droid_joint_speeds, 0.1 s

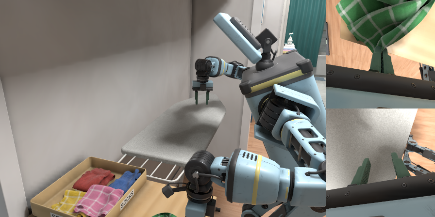R joints 113 61 -74 125 -82 102 -40, 401 -270 1012, 0 0 -100, -97 -26 0, 47. L joints 132 114 -110 119 79 -89 6, 269 574 895, 1 5 -100, 0 -100 -5, 2. Torso joints 418. Base. Camera 179 1155 1466, 29 -90 -33, -95 -30 -1

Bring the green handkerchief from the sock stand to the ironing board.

[0.00, 0.00, 0.00, 0.00, 0.00, 0.00, 0.00, 0.57, 0.01, -0.03, 0.21, -0.02, 0.14, -0.18, -0.02, 0.99, 0.000, 0.000, 0.000, 0.00]
